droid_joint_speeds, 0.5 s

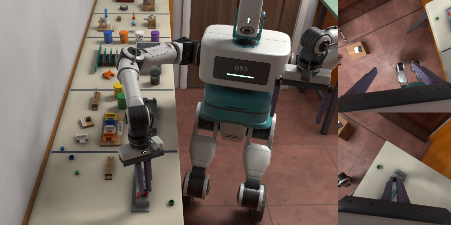R joints 108 28 -112 58 -67 78 -13, 634 -231 67, 14 10 -98, 62 -78 1, 13. L joints 149 35 -118 93 136 -98 50, 397 190 264, 0 0 -100, 0 -100 0, 128. Torso joints 220. Base. Camera 1429 26 1008, -77 -18 -61, -24 97 2

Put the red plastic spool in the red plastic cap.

[-0.08, -0.27, -0.03, -0.43, 0.04, 0.27, -0.14, 0.93, 0.00, 0.00, 0.00, 0.00, 0.00, 0.00, 0.00, 0.00, 0.000, 0.000, 0.000, 0.000]
